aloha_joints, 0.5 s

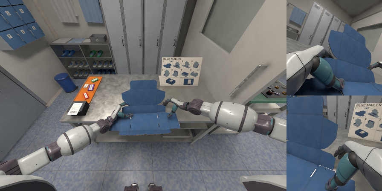R joints 57 64 -81 107 50 -22 60, 588 -204 839, -7 50 -86, 99 13 0, 100, tips 21 -2 154, 30 118 155, 6 118 154. L joints 26 49 -57 95 51 19 50, 596 114 823, 27 -88 -40, -92 -11 -39, 66, tips 34 -15 153, 30 -101 155, 6 -101 155. Torso joints 554. Base. Head 0 48. Camera 125 -1 1532, 67 0 -74, 0 -100 0
[0.456, 0.852, -0.987, 1.661, 0.883, 0.324, 0.864, 0.55, 0.034, -0.015, 0.153, 0.030, -0.101, 0.155, 0.006, -0.101, 0.155, 0.999, 1.112, -1.418, 1.872, 0.871, -0.380, 1.044, 0.84, 0.021, -0.002, 0.154, 0.030, 0.118, 0.155, 0.006, 0.118, 0.154, 0.554, 0.000, 0.000, 0.000, -0.001, 0.835]

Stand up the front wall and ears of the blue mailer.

[0.456, 0.842, -0.995, 1.638, 0.859, 0.344, 0.842, 0.62, -0.001, -0.008, 0.146, 0.030, -0.101, 0.155, 0.006, -0.100, 0.154, 1.007, 1.109, -1.416, 1.871, 0.874, -0.385, 1.042, 0.84, 0.021, -0.002, 0.154, 0.030, 0.118, 0.155, 0.006, 0.118, 0.154, 0.552, 0.000, 0.000, 0.000, 0.001, 0.835]
